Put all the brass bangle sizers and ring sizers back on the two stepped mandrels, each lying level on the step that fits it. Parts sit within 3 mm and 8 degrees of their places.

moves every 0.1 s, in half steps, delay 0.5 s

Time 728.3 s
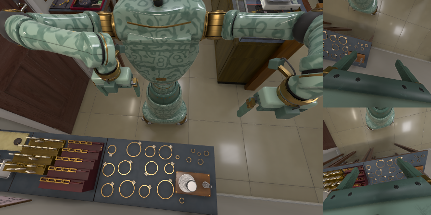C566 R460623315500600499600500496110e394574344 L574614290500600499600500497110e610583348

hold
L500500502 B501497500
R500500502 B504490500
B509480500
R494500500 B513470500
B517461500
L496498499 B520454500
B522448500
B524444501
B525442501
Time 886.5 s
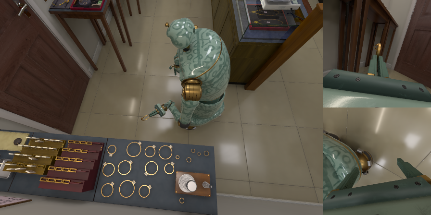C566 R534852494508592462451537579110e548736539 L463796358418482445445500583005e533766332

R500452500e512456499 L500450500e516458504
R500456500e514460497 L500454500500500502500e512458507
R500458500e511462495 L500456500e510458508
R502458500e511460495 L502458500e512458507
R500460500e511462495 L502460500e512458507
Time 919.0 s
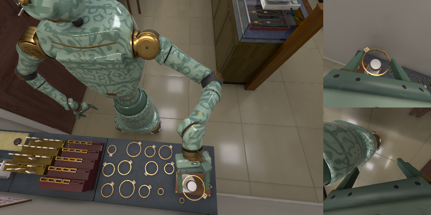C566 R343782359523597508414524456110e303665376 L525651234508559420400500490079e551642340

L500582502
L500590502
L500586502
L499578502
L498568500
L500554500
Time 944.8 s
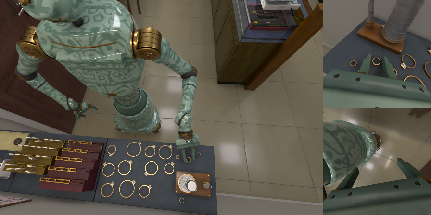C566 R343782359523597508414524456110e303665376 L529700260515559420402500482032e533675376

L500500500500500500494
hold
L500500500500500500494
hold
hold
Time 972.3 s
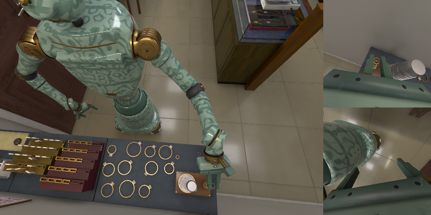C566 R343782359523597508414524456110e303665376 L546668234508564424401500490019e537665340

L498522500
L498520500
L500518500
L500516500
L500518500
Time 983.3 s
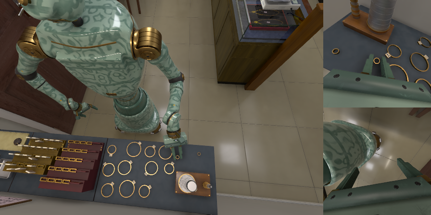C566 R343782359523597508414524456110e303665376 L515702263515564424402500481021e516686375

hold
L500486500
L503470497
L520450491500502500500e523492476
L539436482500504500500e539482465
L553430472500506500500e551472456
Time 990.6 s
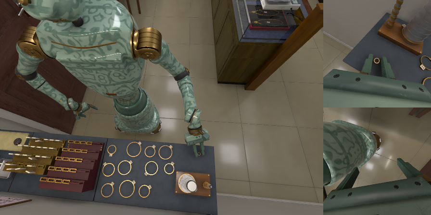C566 R343782359523597508414524456110e303665376 L543702268521564426404501473025e523681379

hold
L500500500500500500495
hold
L500500500500500500495
L500500500500500500504
hold
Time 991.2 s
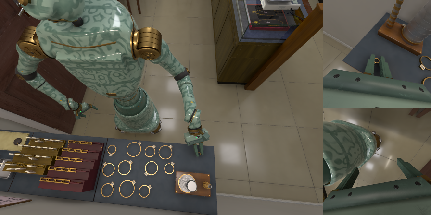C566 R343782359523597508414524456110e303665376 L543702268521564426404500473015e523681379

hold
L500486500
L501468496e508496492
L505448478500506500500e526488473
L508434459500512500500e545476451
L510426442500514502500e554466435
L509424432500514502500e551460423
L506422426500514500500e543456419
L505424429500512500500e536456421
L502428435498508500500e524458426
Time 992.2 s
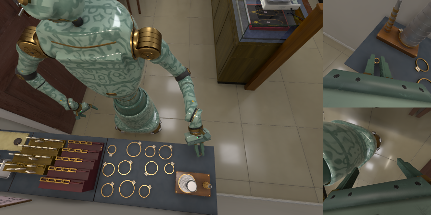C566 R343782359523597508414524456110e303665376 L543696266520564426403500475015e525680376

L501438440498506500500e514464433
L501460446e504474441
L501482454e496484453
L500500469e493496473
L500508485e493502489
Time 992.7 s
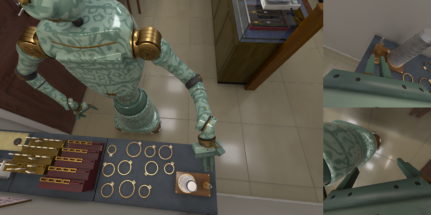C566 R343782359523597508414524456110e303665376 L546676248510565424401500487015e538669356

L501506496e495504497
L500502500500502498500
hold
L500500502500500500500
hold
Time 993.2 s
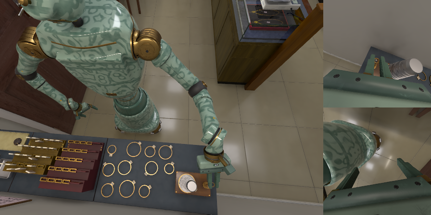C566 R343782359523597508414524456110e303665376 L546667234508564424401500490015e539663342

hold
hold
L499508496
L498518492
L499522494
L500522498
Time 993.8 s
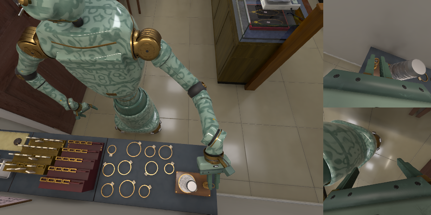C566 R343782359523597508414524456110e303665376 L546668234508564424400500490015e539663342

L500520500
L500518500
L500516502
L500512502
hold
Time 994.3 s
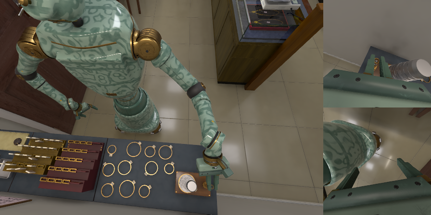C566 R343782359523597508414524456110e303665376 L546672233508564424400500490015e538664341

L500502500
hold
hold
hold
L500500502500500500510
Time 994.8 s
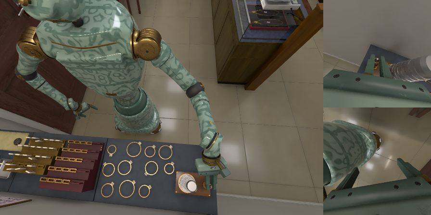C566 R343782359523597508414524456110e303665376 L546676233508564424400500490015e537666343

L500500502500500500508
hold
L500498500
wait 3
L499494513e498504509
L495490530
L482488552
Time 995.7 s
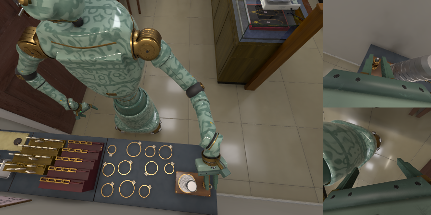C566 R343782359523597508414524456110e303665376 L546676233508564424400500490023e537666343

L465490567498498500500
L442496564498496500500e491528552
L421506555498496500500e473538538
L408512544498494500500e459542527
L405516539498494499540e453542518
L404518535496494499540e446542514
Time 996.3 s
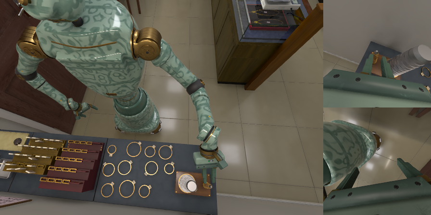C566 R343782359523597508414524456110e303665376 L543674241508564423401500490023e538667348

L403520531496494501540e441542511
L402518529498496500522e434538509
L403518531498496500500e432536509
L403518531e431534511
L403520531498498500500
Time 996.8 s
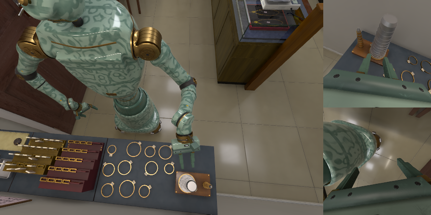C566 R343782359523597508414524456110e303665376 L521677254512562422401501485050e530676358

L403520531498498500500
L403522531500498500500
L403520531500498500500
L405522532
L413524530
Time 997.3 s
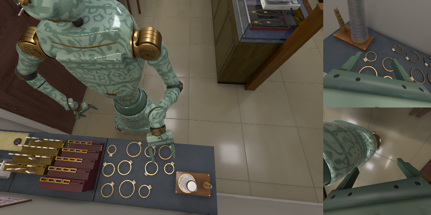C566 R343782359523597508414524456110e303665376 L497681261515560421402500481085e513687361

L426526525500500500500
L445528518
L460530514
L479526507
L492518502
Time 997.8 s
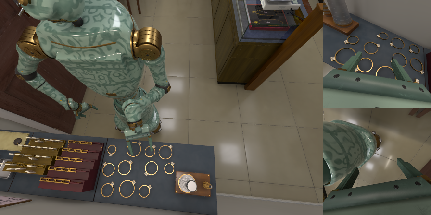C566 R343782359523597508414524456110e303665376 L469688270517559421402500479085e495692365

L500510500
hold
hold
hold
hold
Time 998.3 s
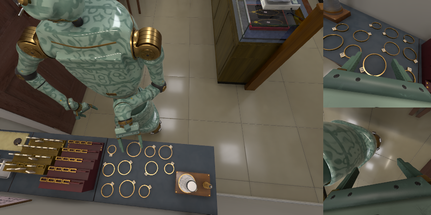C566 R343782359523597508414524456110e303665376 L457695273518559421402501479085e489693368

L500506502
L500514502
L500520502
L502520500
L502518500
L500512500
L500508502
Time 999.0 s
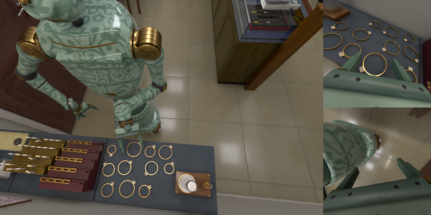C566 R343782359523597508414524456110e303665376 L457696273517559421402500479085e490693368

hold
L500500500
L500498500500500500494
hold
L500500500
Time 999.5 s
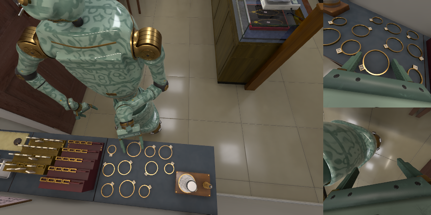C566 R343782359523597508414524456110e303665376 L458701273517559421402500479085e493692369

L500500500500500500494
hold
L500498500498500500494
hold
L500500500500500500500
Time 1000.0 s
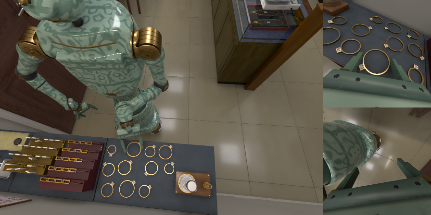C566 R343782359523597508414524456110e303665376 L458701273517559421402500479079e493692369

hold
hold
L502484500
L507468496
L524448488e489502488
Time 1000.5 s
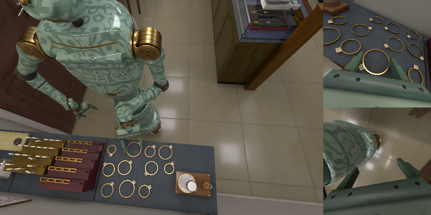C566 R343782359523597508414524456110e303665376 L458701273517558421402500479076e493692369

L542432477500502500500e494500477
L558426467500504500500e503498464
L566426460
L568428460500504500500
L568430460
L570432458498502499500
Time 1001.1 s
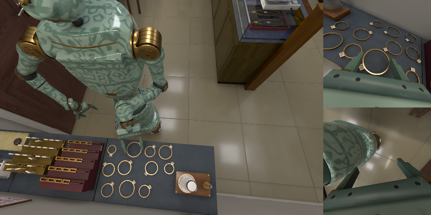C566 R343782359523597508414524456110e303665376 L460695272517559421402500479076e491692368

L572432457498502499500
L572434459500504500500
L572434459e513474429
L574436457500502498500e517470430
L575438456500504498500e528464433
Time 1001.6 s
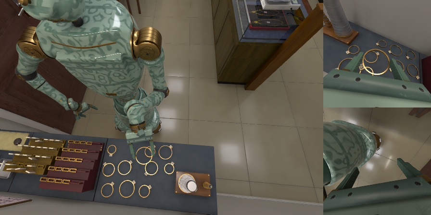C566 R343782359523597508414524456110e303665376 L475678263514559421402500483076e493691355

L579444455e541460442
L579454455498504500500e546460455
L577474456498504500500e549468473
L572494459e547476488
L561506466500502498500e534484497
